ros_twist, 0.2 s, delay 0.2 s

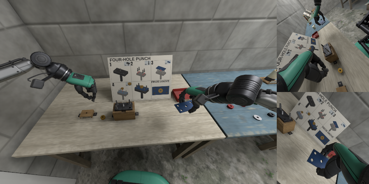R 430 -198 156, 1 0 -100, 94 34 1, 45, tips 15 16 124, 24 76 125, 6 76 126, -10 43 56, -22 42 51. L 435 268 174, 0 0 -100, -29 96 0, 0, tips 15 -35 123, 17 -54 125, 7 -45 63, -10 -42 56, -22 -42 51. Base. Head 5 37. Camera 142 7 516, 71 6 -70, 8 -100 -1

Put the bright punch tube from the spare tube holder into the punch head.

right_twist: {linear: {x: 0.000, y: 0.000, z: 0.000}, angular: {x: 0.00, y: 0.00, z: 0.00}}
right_gripper: {position: 0.030}
right_thumb: {thumb_x: 0.000, thumb_y: 0.000, thumb_z: 0.000}
right_index: {index_x: 0.000, index_y: 0.000, index_z: 0.000}
right_middle: {middle_x: 0.000, middle_y: 0.000, middle_z: 0.000}
right_ring: {ring_x: 0.000, ring_y: 0.000, ring_z: 0.000}
right_little: {little_x: 0.000, little_y: 0.000, little_z: 0.000}
left_twist: {linear: {x: 0.011, y: -0.228, z: -0.002}, angular: {x: -0.03, y: 0.00, z: -0.60}}
left_gripper: {position: 0.000}
left_thumb: {thumb_x: 0.000, thumb_y: 0.000, thumb_z: 0.000}
left_index: {index_x: 0.000, index_y: 0.000, index_z: 0.000}
left_middle: {middle_x: 0.000, middle_y: 0.000, middle_z: 0.000}
left_ring: {ring_x: 0.000, ring_y: 0.000, ring_z: 0.000}
left_little: {little_x: 0.000, little_y: 0.000, little_z: 0.000}
cmd_vel: {linear: {x: 0.000, y: 0.000}, angular: {z: 0.00}}
head: {pan: 0.00, tilt: 0.00}
